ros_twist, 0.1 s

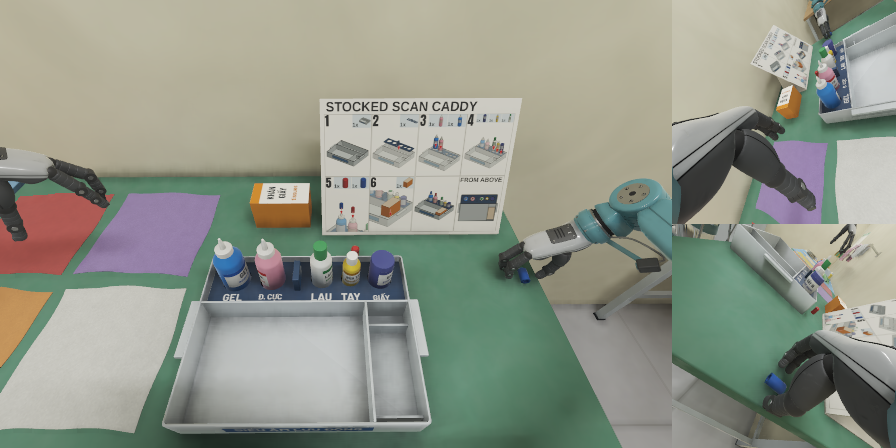R 485 -397 20, 0 0 -100, 9 100 0, 48, tips 15 16 124, 21 78 125, 4 79 125. L 458 421 228, 0 0 -100, -65 76 0, 95, tips 15 8 124, 21 -102 125, 4 -102 125. Base. Head 0 49. Camera 134 0 576, 66 0 -75, 0 -100 0

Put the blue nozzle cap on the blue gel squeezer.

right_twist: {linear: {x: -0.001, y: -0.001, z: -0.013}, angular: {x: 0.00, y: 0.00, z: 0.00}}
right_gripper: {position: 0.048}
right_thumb: {thumb_x: 0.000, thumb_y: 0.000, thumb_z: 0.000}
right_index: {index_x: 0.000, index_y: 0.000, index_z: 0.000}
right_middle: {middle_x: 0.000, middle_y: 0.000, middle_z: 0.000}
left_twist: {linear: {x: 0.000, y: 0.000, z: 0.000}, angular: {x: 0.00, y: 0.00, z: 0.00}}
left_gripper: {position: 0.095}
left_thumb: {thumb_x: 0.000, thumb_y: 0.000, thumb_z: 0.000}
left_index: {index_x: 0.000, index_y: 0.000, index_z: 0.000}
left_middle: {middle_x: 0.000, middle_y: 0.000, middle_z: 0.000}
cmd_vel: {linear: {x: 0.000, y: 0.000}, angular: {z: 0.00}}
head: {pan: 0.00, tilt: 0.00}
